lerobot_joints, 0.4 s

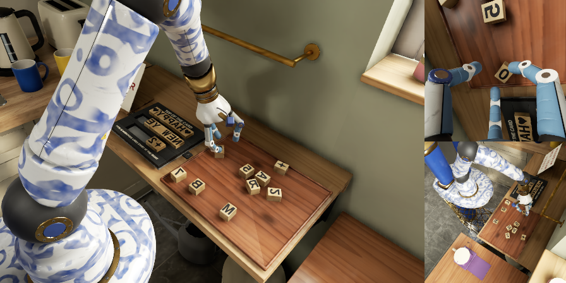R joints 13 29 34 114 -52 44 -78, 520 46 62, 23 -23 -94, -65 68 -33, 48, tips 0 -32 146, 27 16 146, -28 16 146. Torso joints 583. Base. Camera 20 -359 605, 57 51 -65, 69 -72 4
{"j1.pos": 13.5, "j2.pos": 29.4, "j3.pos": 34.3, "j4.pos": 114.2, "j5.pos": -51.9, "j6.pos": 43.5, "j7.pos": -78.3, "grip.pos": 34, "thumb_x.pos": 0.0, "thumb_y.pos": -32.3, "thumb_z.pos": 146.3, "index_x.pos": 27.4, "index_y.pos": 15.9, "index_z.pos": 146.4, "middle_x.pos": -27.8, "middle_y.pos": 16.2, "middle_z.pos": 146.3, "t1.pos": 583.1, "forward.pos": 0.0, "left.pos": 0.0, "turn_left.pos": 0.0}

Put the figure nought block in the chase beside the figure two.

{"j1.pos": 13.3, "j2.pos": 32.2, "j3.pos": 33.9, "j4.pos": 114.1, "j5.pos": -55.6, "j6.pos": 42.5, "j7.pos": -75.2, "grip.pos": 34, "thumb_x.pos": 0.0, "thumb_y.pos": -32.3, "thumb_z.pos": 146.3, "index_x.pos": 28.3, "index_y.pos": 16.1, "index_z.pos": 146.3, "middle_x.pos": -27.9, "middle_y.pos": 16.3, "middle_z.pos": 146.2, "t1.pos": 582.9, "forward.pos": 0.0, "left.pos": 0.0, "turn_left.pos": 0.0}
